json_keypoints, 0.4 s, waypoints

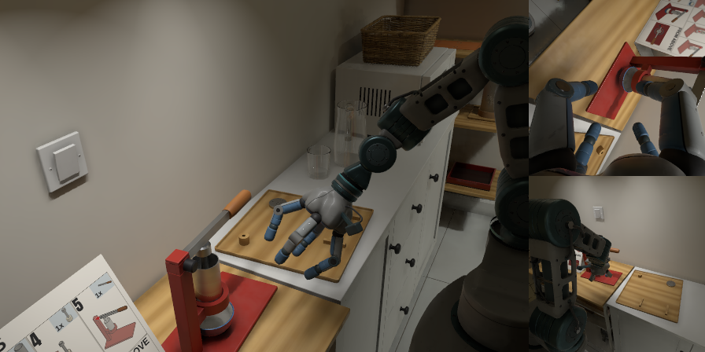R 447 48 162, 43 52 -74, 88 -4 48, 89, tips 0 -55 157, 54 0 158, 0 54 158, -54 0 157. Camera 20 692 740, 53 -71 -46, -81 -58 -4
{"arm": {"points": [395.8, -14.1, 250.9, 399.2, 50.8, 136.2, 495.2, 45.9, 188.4], "thumb": [0.0, -54.6, 157.4], "index": [54.3, 0.0, 157.7], "middle": [0.0, 53.8, 157.7], "ring": [-54.0, 0.0, 157.4]}}

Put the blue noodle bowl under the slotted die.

{"done": true}
